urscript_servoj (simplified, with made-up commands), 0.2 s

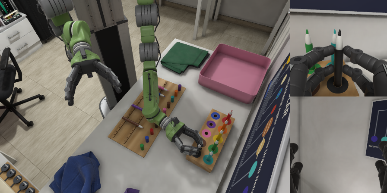R joints -9 -32 58 122 140 84 68, 535 -193 1184, 97 -11 -21, 9 99 -10, 126, tips 18 -74 147, 18 74 147, -18 74 147, -18 -74 147. L joints -25 25 -1 50 63 54 6, 731 92 857, 94 34 -3, 34 -94 1, 11, tips 18 14 146, 18 -13 147, -18 -13 146, -18 14 146. Torso joints 689. Base. Camera 942 -183 1634, -57 21 -80, 43 90 -7
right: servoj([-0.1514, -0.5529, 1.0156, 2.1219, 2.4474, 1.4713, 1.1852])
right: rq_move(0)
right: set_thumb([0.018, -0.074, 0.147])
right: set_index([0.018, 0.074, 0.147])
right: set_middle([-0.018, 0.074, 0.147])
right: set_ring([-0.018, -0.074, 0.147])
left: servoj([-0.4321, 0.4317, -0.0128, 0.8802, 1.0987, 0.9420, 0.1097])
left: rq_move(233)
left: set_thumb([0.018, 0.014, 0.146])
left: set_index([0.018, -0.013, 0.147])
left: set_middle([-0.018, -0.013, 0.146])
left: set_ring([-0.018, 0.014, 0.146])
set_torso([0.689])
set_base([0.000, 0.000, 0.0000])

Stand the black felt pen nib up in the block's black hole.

left: servoj([-0.4326, 0.4458, -0.0260, 0.8569, 1.0788, 0.9480, 0.1368])
left: rq_move(229)
left: set_thumb([0.018, 0.015, 0.146])
left: set_index([0.018, -0.013, 0.146])
left: set_middle([-0.018, -0.015, 0.146])
left: set_ring([-0.018, 0.015, 0.146])
set_base([0.000, 0.000, -0.0002])
